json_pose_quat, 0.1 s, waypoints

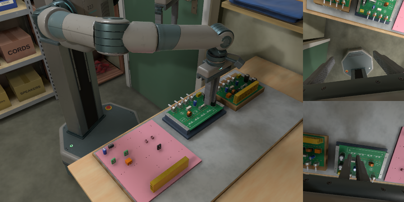R 722 -147 104, 0 0 -100, -38 -93 0, 15. L 472 -1 265, 0 0 -100, 0 -100 0, 128. Base. Camera 910 -940 753, -37 67 -64, 88 47 -2
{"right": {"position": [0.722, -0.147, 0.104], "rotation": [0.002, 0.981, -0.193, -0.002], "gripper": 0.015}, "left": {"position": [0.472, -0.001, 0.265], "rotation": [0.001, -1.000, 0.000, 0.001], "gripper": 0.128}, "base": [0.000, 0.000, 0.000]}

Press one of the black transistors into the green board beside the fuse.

{"right": {"position": [0.723, -0.145, 0.105], "rotation": [0.001, 0.981, -0.192, -0.002], "gripper": 0.000}, "left": {"position": [0.472, -0.002, 0.265], "rotation": [0.001, -1.000, 0.000, 0.000]}, "base": [0.001, 0.000, 0.001]}
